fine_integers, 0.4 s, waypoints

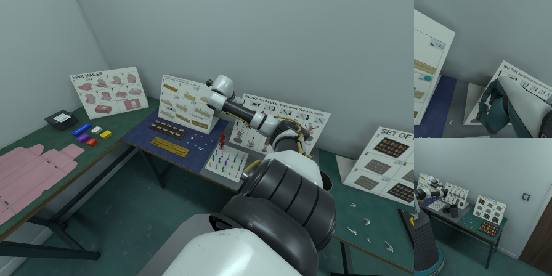R 361 -619 193, 0 0 -100, -10 -99 0, 0, tips 18 37 106, 19 54 108, 7 44 68, -10 42 60, -22 40 55. Base. Head -48 47. Camera 47 -66 663, 45 -51 -74, -75 -66 0
36105,-61901,19259,-31328,1627,-25,0,1752,3685,10641,1902,5368,10797,661,4432,6776,-1020,4159,6034,-2182,3990,5489,0,0,0,-8455,8189

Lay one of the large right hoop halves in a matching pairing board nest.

36357,-61964,19132,-31319,1624,22,0,1753,3931,10529,1972,4990,10555,659,4437,6794,-1056,4122,5981,-2144,3985,5496,-485,219,-177,-8453,8189
